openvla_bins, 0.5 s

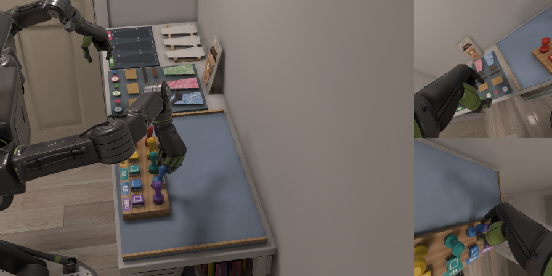R -122 82 1720, -37 77 52, 78 57 -28, 12, tips 15 28 125, 15 66 126, 6 43 74, -10 40 66, -21 39 60. L -360 -267 1964, -1 79 61, -95 18 -24, 27, tips 15 -18 124, 15 -76 126, 6 -44 74, -10 -40 66, -22 -39 59. Base. Camera 2046, 1 -78 -62

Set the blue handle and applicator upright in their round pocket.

128 124 125 128 128 128 0 129 137 125 129 120 125 129 128 125 128 128 124 128 128 125 128 128 128 128 128 128 70 128 128 128 128 128 128 128 128 128 128 128 128 128 128 128 128 128 128
